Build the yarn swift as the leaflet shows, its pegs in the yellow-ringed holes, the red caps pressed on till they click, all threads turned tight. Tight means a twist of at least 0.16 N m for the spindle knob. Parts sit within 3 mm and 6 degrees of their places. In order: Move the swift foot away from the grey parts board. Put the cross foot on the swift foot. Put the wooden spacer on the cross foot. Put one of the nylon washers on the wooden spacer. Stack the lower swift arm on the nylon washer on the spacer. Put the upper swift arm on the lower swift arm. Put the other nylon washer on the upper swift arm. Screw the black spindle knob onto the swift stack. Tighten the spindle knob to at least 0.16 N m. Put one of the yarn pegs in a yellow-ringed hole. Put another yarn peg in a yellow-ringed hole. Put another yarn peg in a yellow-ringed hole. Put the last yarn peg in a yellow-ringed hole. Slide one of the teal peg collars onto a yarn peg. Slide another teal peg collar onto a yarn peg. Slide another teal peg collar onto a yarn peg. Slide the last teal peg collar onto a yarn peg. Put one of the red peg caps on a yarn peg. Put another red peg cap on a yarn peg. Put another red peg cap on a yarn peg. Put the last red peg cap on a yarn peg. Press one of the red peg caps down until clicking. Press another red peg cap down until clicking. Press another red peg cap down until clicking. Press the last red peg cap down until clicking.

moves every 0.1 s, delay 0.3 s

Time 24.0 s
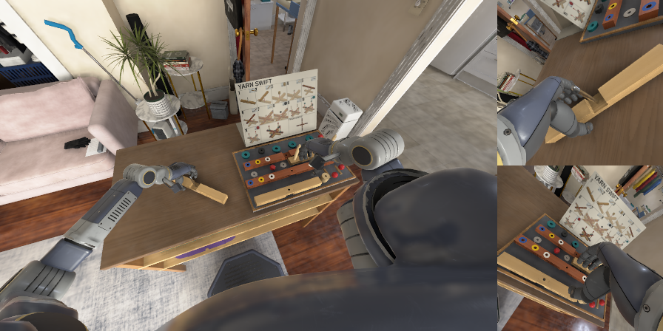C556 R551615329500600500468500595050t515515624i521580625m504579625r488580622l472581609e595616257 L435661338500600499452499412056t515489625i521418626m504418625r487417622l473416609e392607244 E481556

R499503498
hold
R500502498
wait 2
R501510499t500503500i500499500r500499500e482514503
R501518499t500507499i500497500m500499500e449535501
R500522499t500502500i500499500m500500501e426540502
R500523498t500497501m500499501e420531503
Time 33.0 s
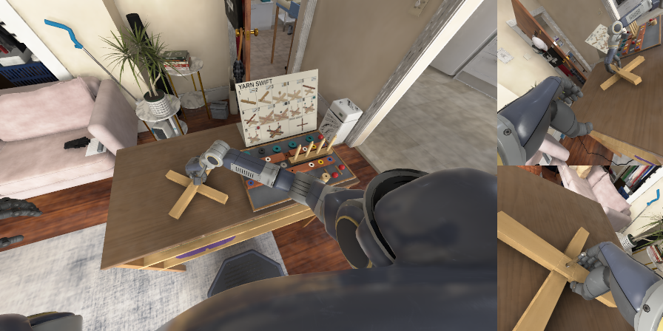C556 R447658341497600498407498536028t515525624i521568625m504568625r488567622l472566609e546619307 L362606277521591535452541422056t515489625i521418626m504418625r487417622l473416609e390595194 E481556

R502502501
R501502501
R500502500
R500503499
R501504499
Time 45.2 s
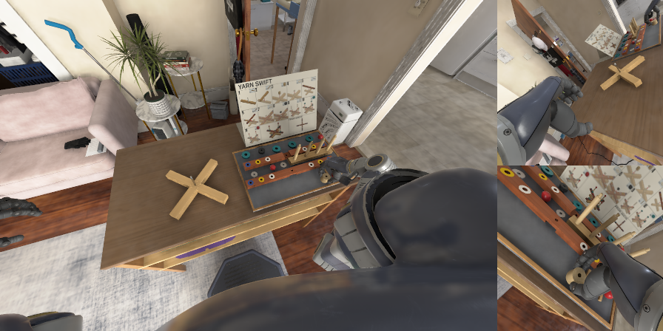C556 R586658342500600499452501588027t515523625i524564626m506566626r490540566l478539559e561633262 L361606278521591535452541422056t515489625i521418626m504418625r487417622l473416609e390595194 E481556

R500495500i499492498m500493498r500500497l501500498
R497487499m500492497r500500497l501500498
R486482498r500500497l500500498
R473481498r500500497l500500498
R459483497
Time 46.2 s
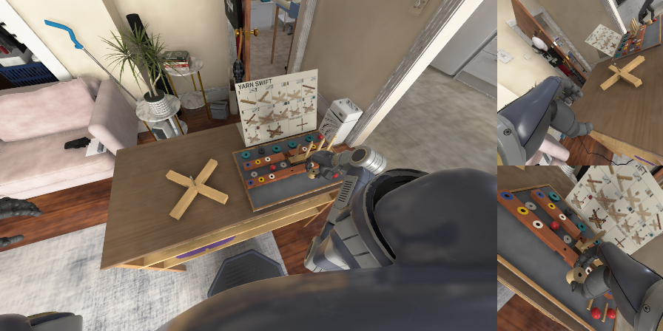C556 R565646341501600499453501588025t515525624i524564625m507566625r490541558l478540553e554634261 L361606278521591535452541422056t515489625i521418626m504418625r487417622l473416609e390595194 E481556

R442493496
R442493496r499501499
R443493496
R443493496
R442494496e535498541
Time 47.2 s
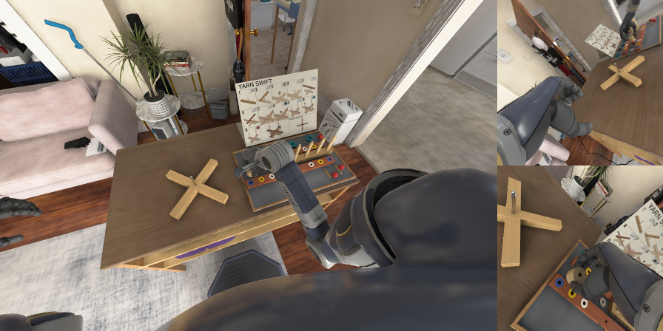C556 R500637338501600499452501588025t515525624i524564625m507566625r489542556l478541551e558633269 L361606278521591535452541422056t515489625i521418626m504418625r487417622l473416609e390595194 E481556

R442492495
R443492495e459474542
R447493496e458474533
R453494497e460476523
R465496498
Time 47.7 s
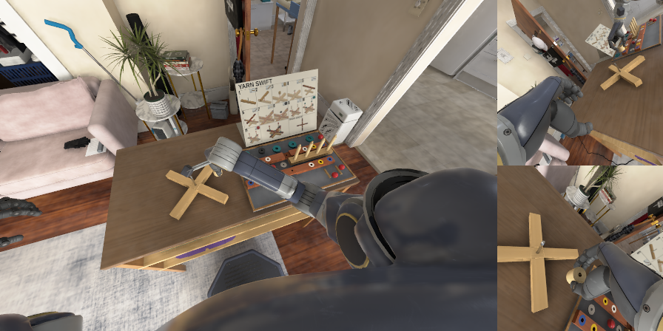C556 R467633336501600499452501588025t515525624i524564625m507566625r489542556l478541551e549623300 L361606278521591535452541422056t515489625i521418626m504418625r487417622l473416609e390595194 E481556

R478497499
R491499499
hold
R502501500
hold
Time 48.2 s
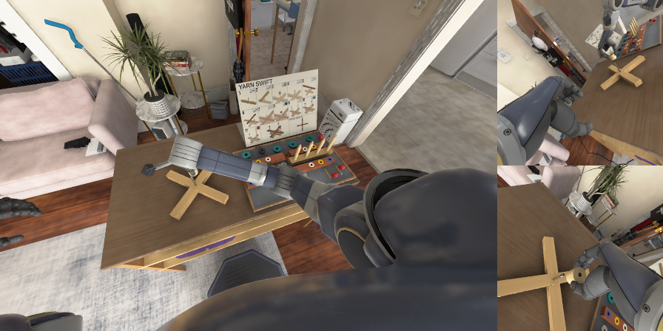C556 R447630335501600499452501588025t515525624i524564625m507566625r489542556l478541551e532613310 L362607278521591535452541422056t515489625i521418626m504418625r487417622l473416609e391595194 E481556

hold
hold
hold
R502501500
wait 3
R496504496500500499500
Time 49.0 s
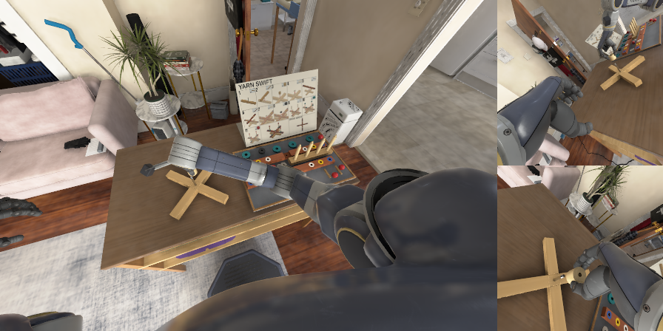C556 R447630335500600499452501588025t515525624i524564625m507566625r489542556l478541551e532613310 L361606278521591535452541422056t515489625i521418626m504418625r487417622l473416609e390595194 E481556

R491507494501500499500
R492510495
R497512497501500500500
R500511498
R502509499
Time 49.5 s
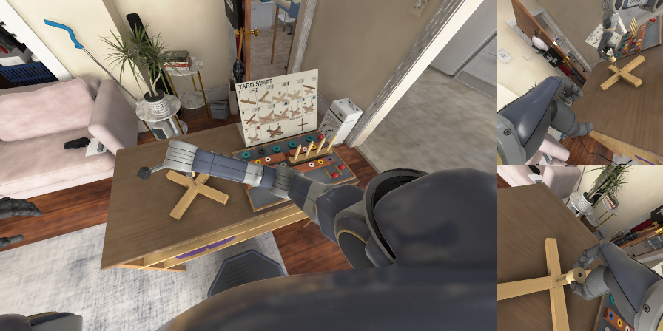C556 R444632334501600500452501588025t515525624i524564625m507566625r489542556l478541551e530613310 L361606278521591535452541422056t515489625i521418626m504418625r487417622l473416609e390595194 E481556

R502508500
R501507500
R501504499
R501502499
hold
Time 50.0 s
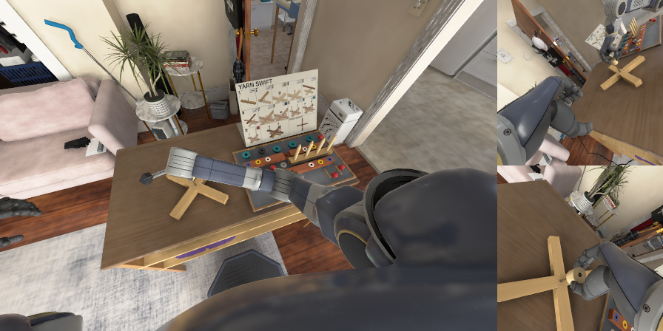C556 R443637333502600501452500588025t515525624i524564625m507566625r489542556l478541551e530615308 L361606278521591535452541422056t515489625i521418626m504418625r487417622l473416609e390595194 E481556

hold
R502511500
R502522500
R501529499
R501532499t501511498i499494499m499494498r500501500
R501526499t500504499i500498499m500498499r500501500e503503498
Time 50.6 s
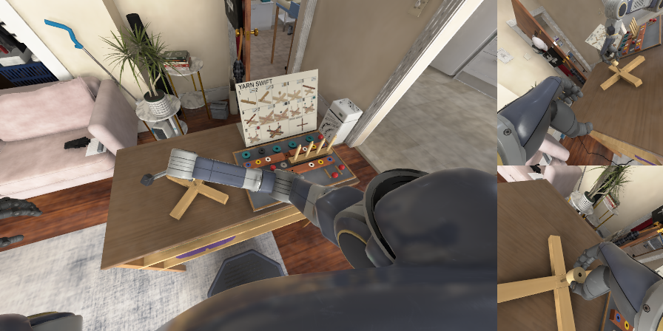C556 R444639333502600501452500588025t515525624i524564625m507566625r489542556l478541551e531616307 L361606278521591535452541422056t515489625i521418626m504418625r487417622l473416609e390595194 E481556

R501516499t500499500i500501500m500501500r500499500
R501508500t500498500i500502500m500502500r500499500
Rt500497500i500503500m500503500
Rt500496500i500504500m500504500
Rt500493500i500510500m500508500r500500503l500499501
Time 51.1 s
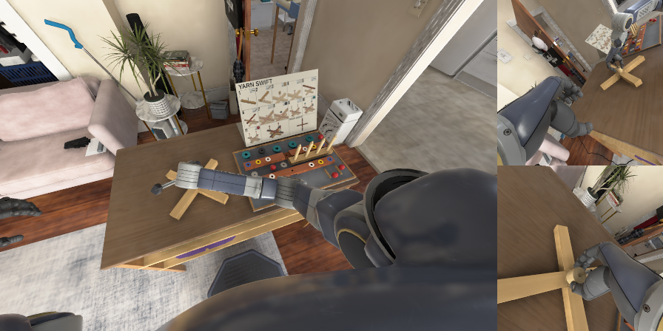C556 R443653333502600501452500588027t515524624i524565625m506567625r490542556l478542551e533619304 L361606278521591535452541422056t515489625i521418626m504418625r487417622l473416609e390595194 E481556

Rt500496500r500499504l501498505
Rr500499507l500499504
hold
Ri499501500r500500504l500500502
hold
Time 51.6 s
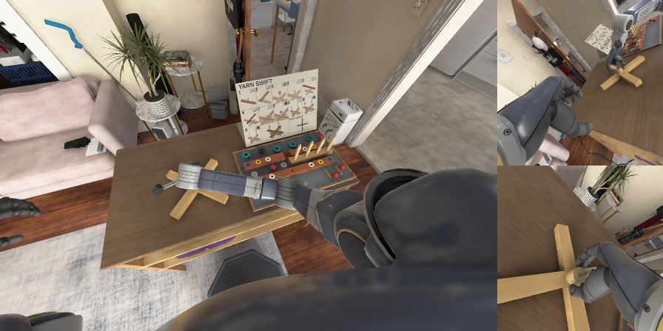C556 R443653333502600501452500588043t515517624i524575625m506575625r490541559l478540553e533619304 L361606278521591535452541422056t515489625i521418626m504418625r487417622l473416609e390595194 E481556

Rr500500502l501500502
R501496499
R501488499l500500502
R501478499l500500501
R502471499
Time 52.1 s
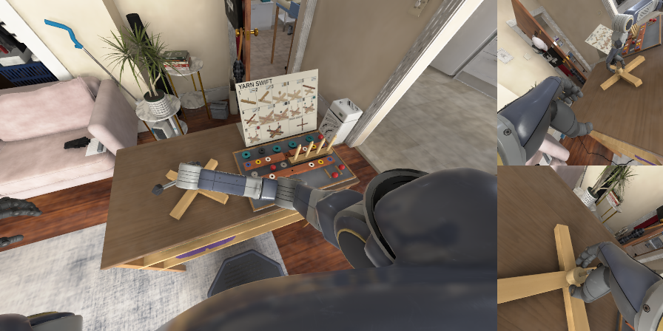C556 R443653333501600501452500588044t515517624i523577625m506577625r490541565l478540557e533619304 L361606278521591535452541422056t515489625i521418626m504418625r487417622l473416609e390595194 E481556

R501470499l501499501
R501476500
R501486500
hold
hold
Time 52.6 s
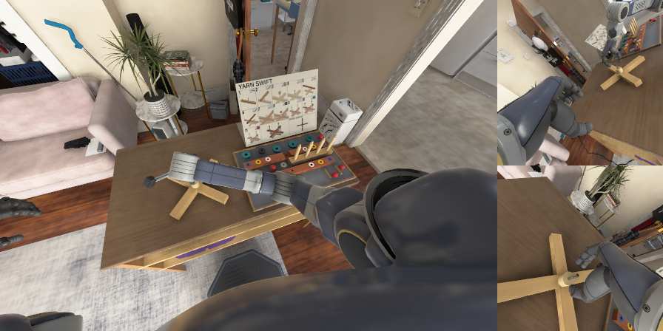C556 R443640333501600501452500588044t515517624i523577625m506577625r490540566l479539559e531616307 L361606278521591535452541422056t515489625i521418626m504418625r487417622l473416609e390595194 E481556

hold
Rt500499501i500502501
Rt500493502i499509502m499491497
Rt500483501i496518501m499475480
Rt500477499i495522498m500469460
Rt500479497i494518496m500481461
R502500499i495510497m501494474
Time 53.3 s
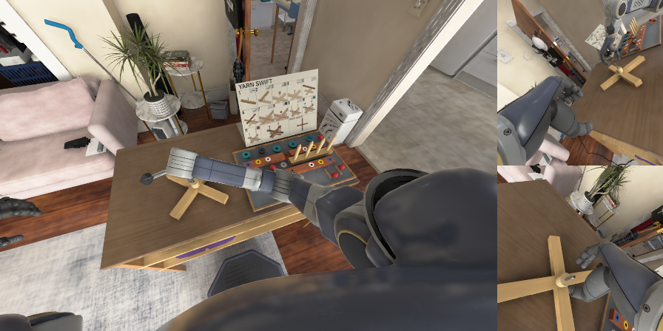C556 R443637333501600501452500588048t515515625i523581627m506574624r490540566l479539560e530615308 L361606278521591535452541422056t515489625i521418626m504418625r487417622l473416609e390595194 E481556

hold
Ri499501500m500499495
hold
hold
hold
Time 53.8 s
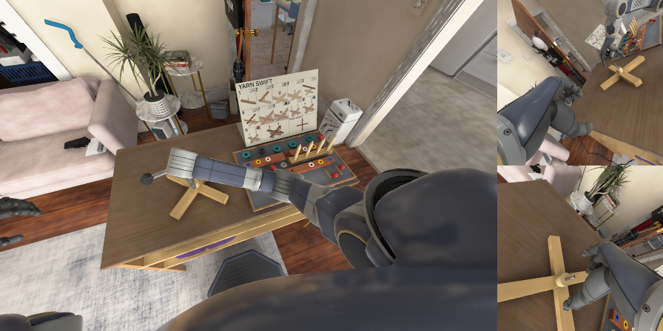C556 R444637333501600501452500588071t515489623i516606624m506544578r490540566l479539560e530615308 L361606278521591535452541422056t515489625i521418626m504418625r487417622l473416609e390595194 E481556

R506502501500496500500t500510501i500496501
R513504503500490500500t500516501i500488502
R522507505499484501500t500516497i500488501e529506500
R529509506498479502500t500513489i500493499
R534510507498476502500t501512484i500497497
R535511508498474501500t501510487i500493488
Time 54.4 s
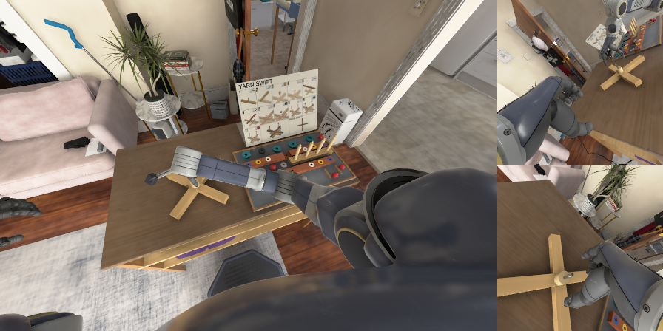C556 R446638334502600501446500584057t515498624i515597626m506543575r490540566l479539560e534616308 L362606278521591535452541422056t515489625i521418626m504418625r487417622l473416609e390595194 E481556

R535511508498473501500i500489482
R535511508498472501500i501490485
R536511509498472501500t500503499i500500501
R536512509498473501500t501506499i500500505m500500498r500500499l500500499e523492505
R536511509498473500500t500501500i500501499m501500500r500499500l500501500
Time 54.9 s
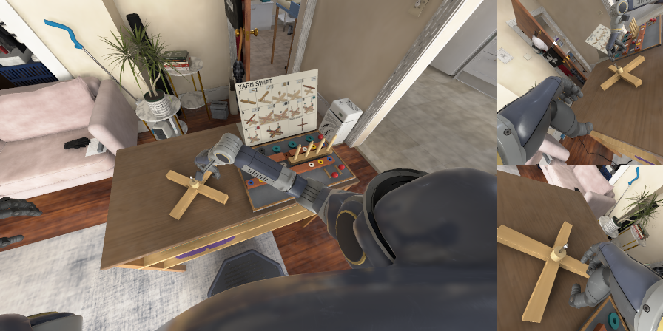C556 R463643338499600497415501552030t516517607i515580614m506543575r490540566l479539560e554622301 L361606278521591535452541422056t515489625i521418626m504418625r487417622l473416609e390595194 E481556

R535511508498472500500t500501500i501496495m500500499r500500499l500500499
R535511508498472500500t500503499i501493495m500500497r500500497l500500497
R535511508497473500500t501506498i501492497l501500497
R535511508497473499500t500497500i500500499m500500502r500500502l500500501
R534510509498473499500r500500502l500500502
